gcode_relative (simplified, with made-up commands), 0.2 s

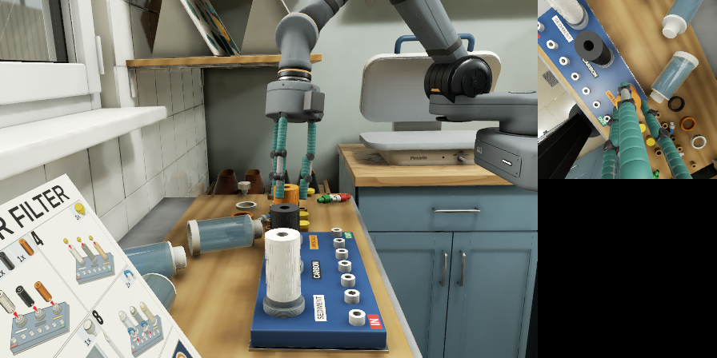R 574 148 985, 8 25 -97, 98 16 13, 49. Base. Camera 545 945 1207, 7 -97 -24, -100 -7 -3

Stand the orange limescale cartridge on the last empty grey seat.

G91 G1 X0.0 Y0.2 Z-3.5 A0.0 B0.0 C0.0 S36.2
